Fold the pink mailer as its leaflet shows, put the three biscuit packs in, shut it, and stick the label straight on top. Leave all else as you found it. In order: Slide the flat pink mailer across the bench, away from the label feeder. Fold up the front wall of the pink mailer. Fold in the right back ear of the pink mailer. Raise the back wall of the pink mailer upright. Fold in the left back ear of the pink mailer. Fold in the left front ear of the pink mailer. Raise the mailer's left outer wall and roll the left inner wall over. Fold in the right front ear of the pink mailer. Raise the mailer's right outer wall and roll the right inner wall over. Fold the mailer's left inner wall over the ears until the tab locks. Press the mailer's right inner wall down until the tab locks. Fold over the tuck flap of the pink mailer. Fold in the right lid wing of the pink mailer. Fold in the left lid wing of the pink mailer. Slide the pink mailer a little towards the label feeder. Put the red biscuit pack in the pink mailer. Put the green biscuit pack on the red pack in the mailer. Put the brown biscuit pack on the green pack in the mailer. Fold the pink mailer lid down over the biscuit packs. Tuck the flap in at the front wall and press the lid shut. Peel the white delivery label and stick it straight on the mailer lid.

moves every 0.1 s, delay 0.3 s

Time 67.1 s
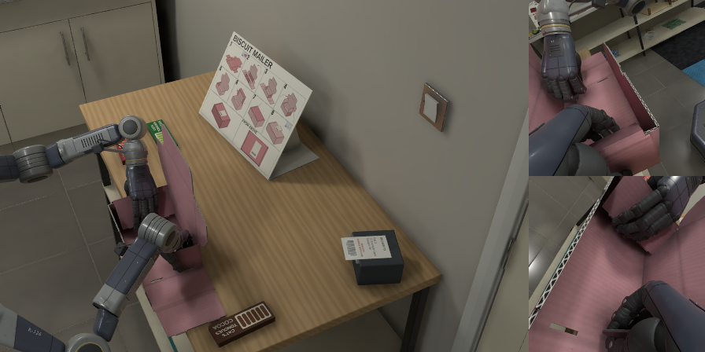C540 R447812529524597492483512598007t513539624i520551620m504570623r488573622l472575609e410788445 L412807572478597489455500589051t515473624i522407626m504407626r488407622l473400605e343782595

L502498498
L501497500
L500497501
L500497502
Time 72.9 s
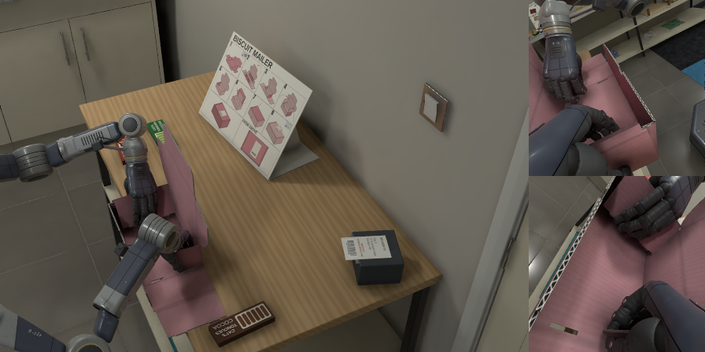C540 R447812529524597493483512598007t513539624i520551620m504570623r488573622l472575609e410789445 L411806573478597489455500589049t515468624i521406626m504404626r487404622l473400605e343781595

L497498506
hold
hold
L499499502t501486495i500512501m501507500r501504501
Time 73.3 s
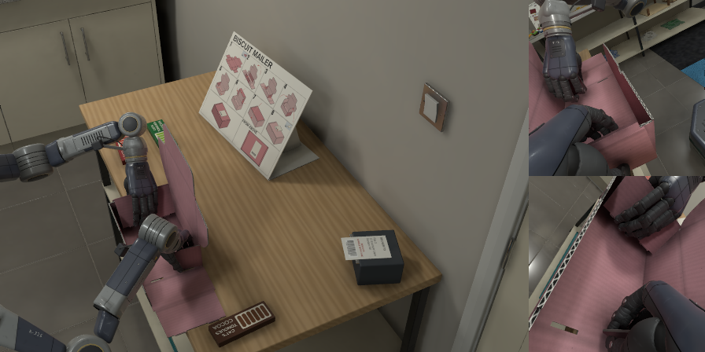C540 R447812529524597493483511598007t514539624i520551620m504571623r488573622l472575609e410789445 L411806574478597489455500589048t515466623i520404625m504402626r487402622l473400605e343781595

L500500500t500501500i500501500m500501500r500501500
Lt500501500i500499500m500499500r500499500l500499499
L499500502t500502500i500498500m500498500r500498500l500498499
Lt500502499i500497500m500497500r500497500
L499501503t500512500i500497501m500497500r500497500l500498499
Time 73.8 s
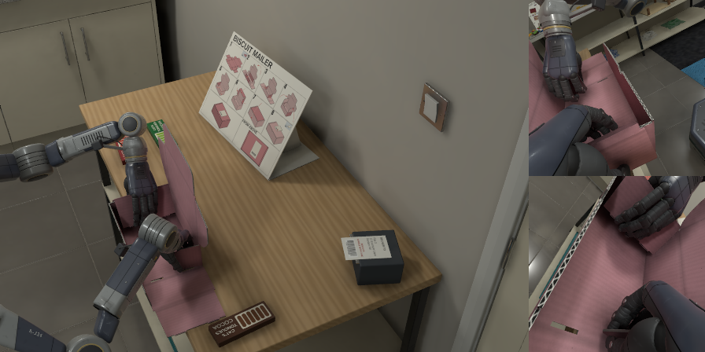C540 R447812529524597493483512598007t513539624i520551620m504571623r488573622l472575609e410789445 L411806574478597489455500589051t514467624i520403625m504401626r487400622l473400605e343781595

L497502506t501524501i500495500m500497500r500496500l500498499
L496502507t501525501i500499500m501498499r501497500
L498506505t501517500i500502500m501499499
L499510502t500508500i501504501
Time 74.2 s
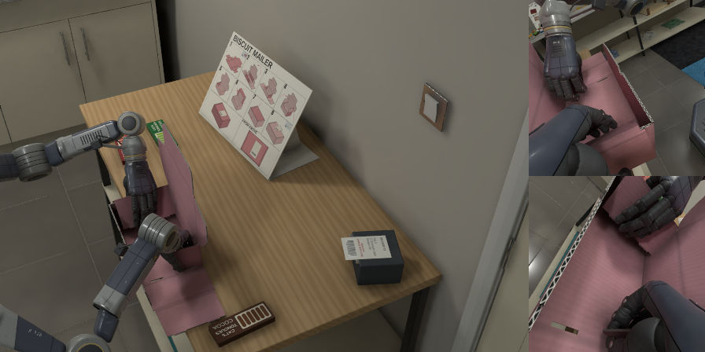C540 R447812529524597492483512598007t513539624i520551620m504571624r488573622l472574609e410789445 L411806575479597489455500589065t514476624i520397625m504395626r487394621l473398603e342781596

L500513501m500502500l500501501
L500514501t500502500i500505502m500502501r500502501l500502501
L500515501i499508502m500503501l500503502
L499517501i499509503m500501501l499502501
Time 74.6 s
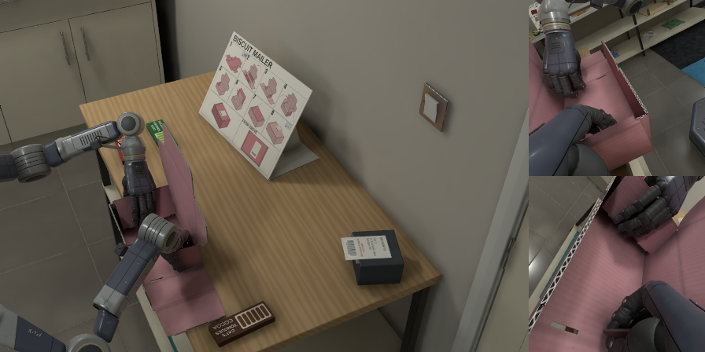C540 R447812529524597492483512598007t513539624i520551621m504571624r488573622l472574609e410788445 L410808576479597488455501589090t515497624i521395624m504391624r488391621l472396603e341782596

L498517502i499510503l499503502
Li498510503l500503502
Li498511502r500501500
L497514503i498511502m500503500r500503500
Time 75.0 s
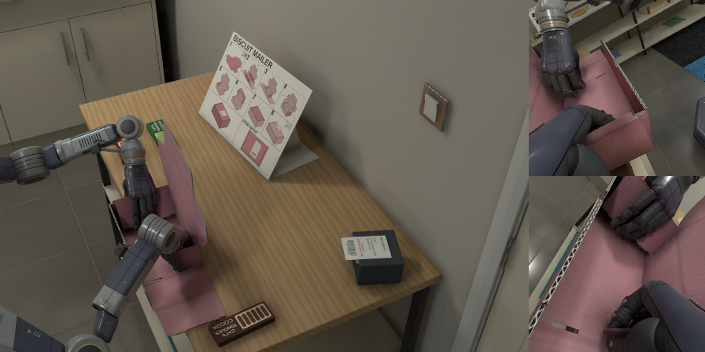C540 R447812529524597493483512598007t513540624i520552621m504571624r488573622l472574609e410789445 L411810576483598489456502590090t515499624i522395624m504394626r488393622l472399604e340784596

Li499511502m500505500r500505500
Li499511502m500506500r499505500
Lm500506499r499506500
Li498511502m500506499r500505500
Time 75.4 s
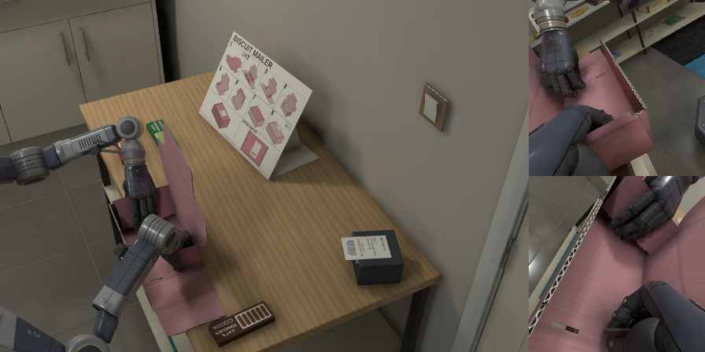C540 R447812529524597493483511598007t513540624i520552621m504571624r488573622l472574609e410789445 L411810576483598490456502590088t515499624i521397625m504395626r488395622l472400605e340784596

Lt502484500i500506501m500508500r500507500l501502501
Lt503472501i500509502m499514501r500516501
Lt503470499m499511502r498517501
Lt503470495m499516498r497517500
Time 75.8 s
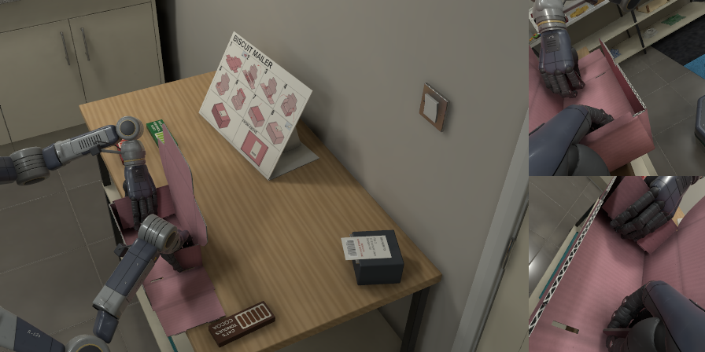C540 R447812529524597493483511598007t513540624i520552621m504571624r488573622l472574609e410789445 L411811575483598490456502590083t515498624i521398625m504403625r487401622l472400605e340784596

Lt504471492i500507501m499516498r496517500
Lt504473491m499516498r496517499
Lt504471488i500507501m500516497
Lr497517499
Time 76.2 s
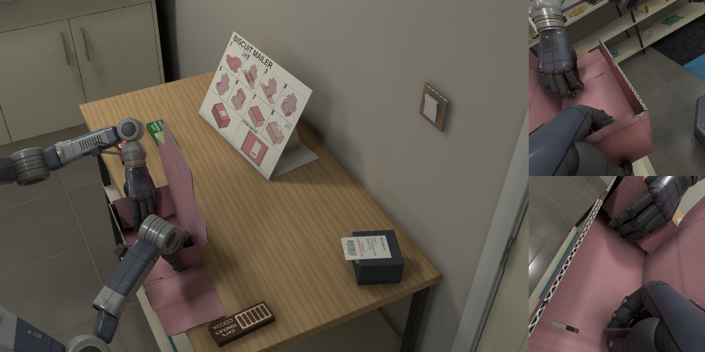C540 R447812529524597493483511598007t513540624i520552621m504572624r488573622l472574609e410789445 L411811575482598490457501590043t519464623i521401625m503412625r485409622l472402606e341784595

Li500508501
hold
hold
L497506506t499490496i500505501m503502500r504505500l502500500
L497500505t499485493i500514502m503506500r506503500l502501500
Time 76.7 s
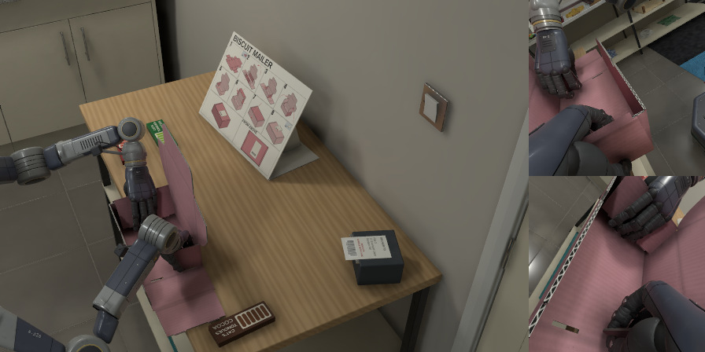C540 R447812529524597493483511598007t513540624i520552621m504572624r488573622l472574609e410789445 L411811575482598491458500591040t519462624i521401625m501412625r482409621l470402606e341784595

L498496504t501472485i500522502m502512499r505505500
L498492503t503468482i499525502m501515498l501500500
L498489502l501510504e500494503
L498488502i500522501l501511504e500493504
L498490502t505467482r501507500l501499499
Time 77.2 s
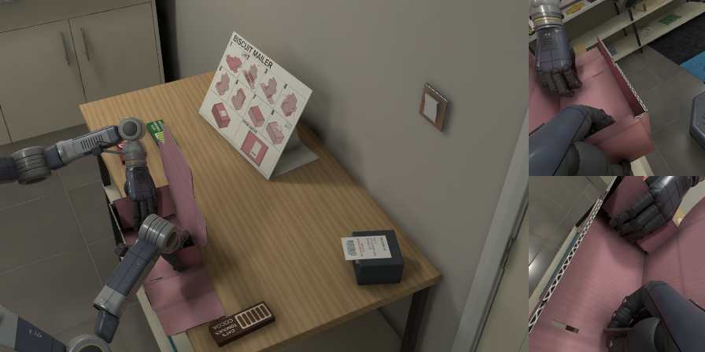C540 R447812529524597493483511598007t514540624i520552621m504571624r488573622l472574609e410789446 L411811575480598492457499590041t517463624i521402625m503411625r486407621l471402606e341784595

L499491502r500506500l501507502
Rt503512496 L500491502
Ll501506503
Rm500500501
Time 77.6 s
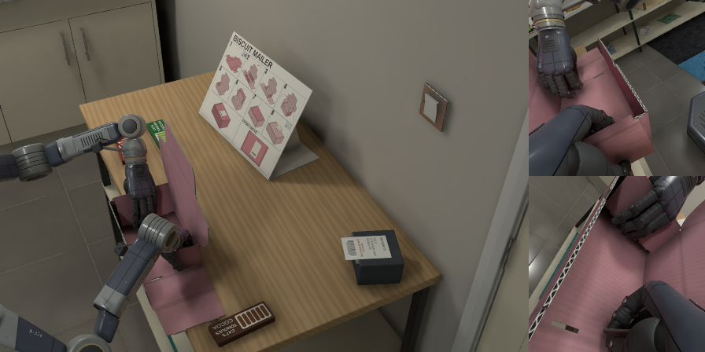C540 R446812529524597493482511598007t514540624i520552621m504571623r488573622l472575609e410789445 L411808575478597493457497590040t517463624i521404626m503412626r486408621l471405607e342782596

R501518496
Lt505467482r500506500l501500500
hold
Lt504474488i500515502m501509499r500504500
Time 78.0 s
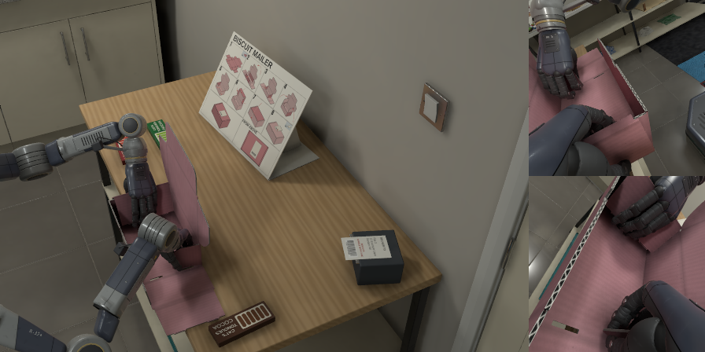C540 R446812529524597493483511598007t514540624i520552621m504571623r488573622l472574609e410788445 L411807575477597493457497590040t518463624i521404626m503412626r485409621l472405607e342781596

L500493502495497496500t501491497i500505501m500503500r500501500l500501500
L499491502493496493500t500501500i500499500m500499500r500499500l499500500
R501517495 L497488504490495491500t500501500i500498500m500499500r500499500l500499499
L496486506489495489500t501501499i500497500m500500499r500499500
L494488506489494486500t501502500i500496500m500500499r500498500l500494497
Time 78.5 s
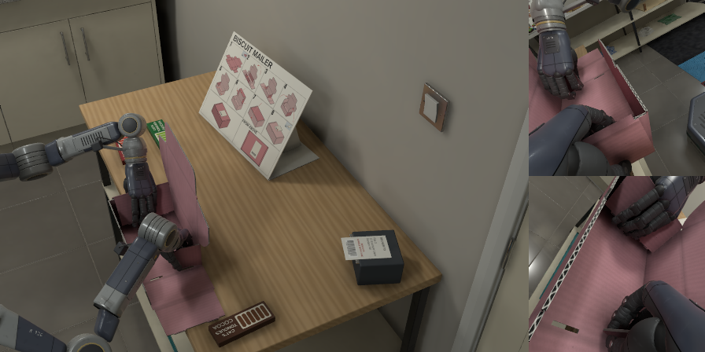C540 R446812529524597493483512598007t514540624i520552621m504571623r488573622l472575609e410788446 L411807575479597492456498590043t518464624i521403626m502411626r485408621l472405607e342782596

R501515497 L493493504490492485500t499521501i500494499m501491500r501492500l500493497
L492495503491489487500t498537501m502485499r502489500
L492497502493487488500t498536499m502485499r502491500l500493496
L493499499495486490500t499524498m502490499l499494497
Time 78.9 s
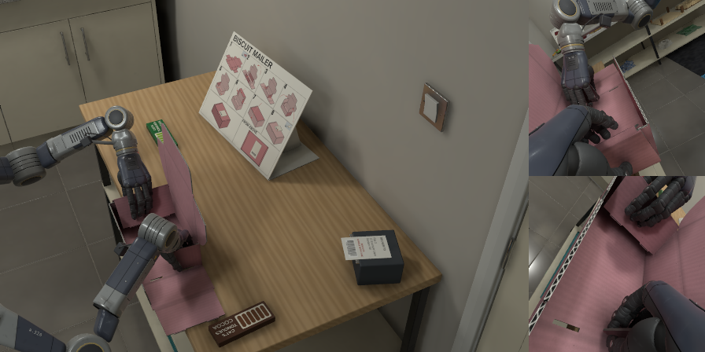C540 R446812529524597492483512598006t513540624i520552621m504571623r488573622l472574609e410788446 L409802576496597478452517586050t518467624i521399626m502406625r485405621l473406607e334788598

Rt503508498 L494500496497486493500m500501500r501499500
L495501495498487495500l499497498
L497501495498490497500i500499500m499505501
Lr500501500
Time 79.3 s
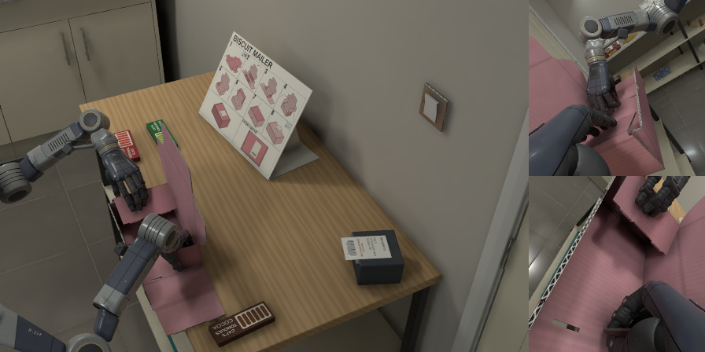C540 R446812529524597492483512598006t513540624i520552621m504571623r488573622l472574609e410788446 L407800577520593470442536573096t516507624i521395624m505388625r487393621l473399604e322801594

L501501499500499500500
Ll500498499
Lm500502500
hold
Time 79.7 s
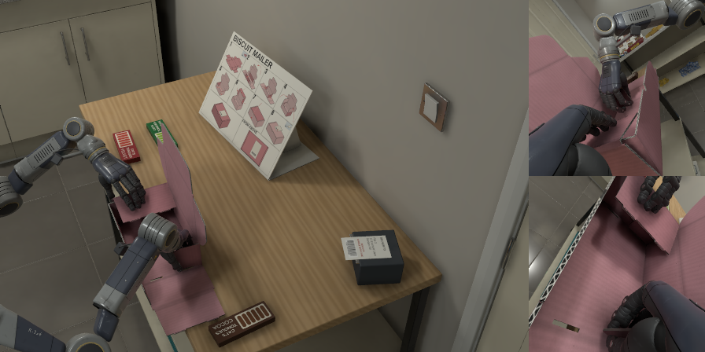C540 R446812529524597492483512598006t513540624i520552621m504571623r488573622l472574609e410788446 L405800575529591471434541563096t516510624i521394624m504392625r487393621l472399604e316807589

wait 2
L500501500m500502500
Li500502501
hold
Lm500503501
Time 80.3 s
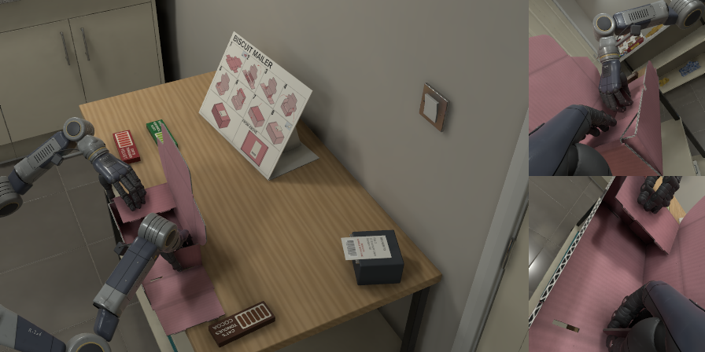C540 R446812529524597492483513598006t513540624i520552621m504571623r488573622l472574609e410788446 L405800575529591471434541563096t516510624i521394624m504393625r487393621l472397603e316807589

hold
L500501497500496500500
L498501494500491499500e488509492
L497501491500486498500
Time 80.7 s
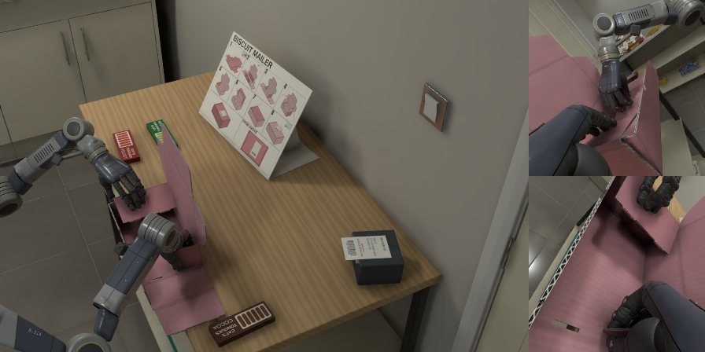C540 R446812529524597492483513598006t513540624i520552621m504571623r488573622l472574609e410788446 L405801576529591471434541563096t516510624i521396625m504393625r487393621l472397603e316808589

L497501489500482498500
L498501487499479499500
L499500486500478500500
L499499485500478499500
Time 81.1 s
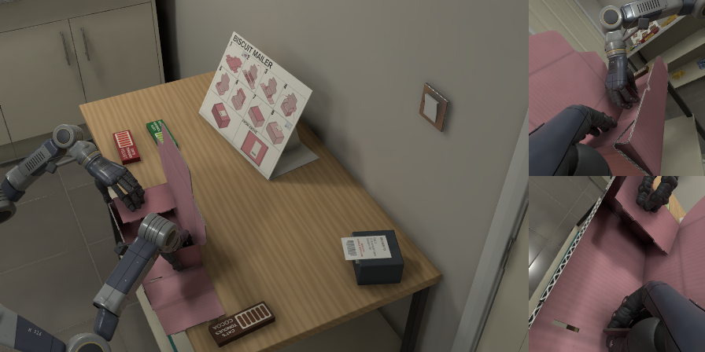C540 R446812529524597492483513598006t513540624i520552621m504571623r488573622l472574609e410788446 L405801574534590475427543554096t516510624i521397625m504394625r487393621l472397603e312811585

L500499485500478498500
L502499485500478498500
L503499486500479497500
L503500487500480495500r500501500
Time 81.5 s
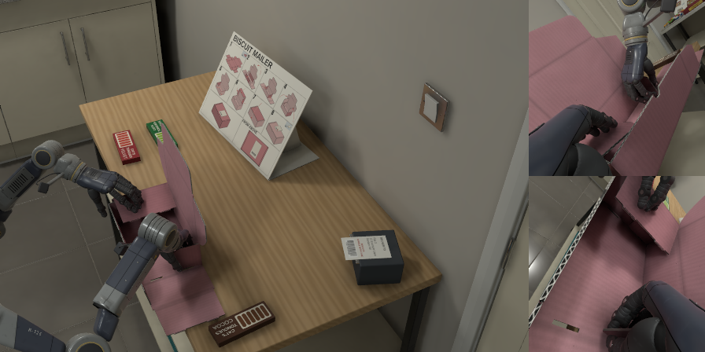C540 R446812529524597492483513598006t513540624i520552621m504571623r488573622l472574609e410788446 L404800568543589488414545523096t516510624i521397625m504395626r487393621l472397603e306819574

L503500489500481494500m500499500r500502500
L504500490501483494500
L504500492502486495500
L503500494501489496500
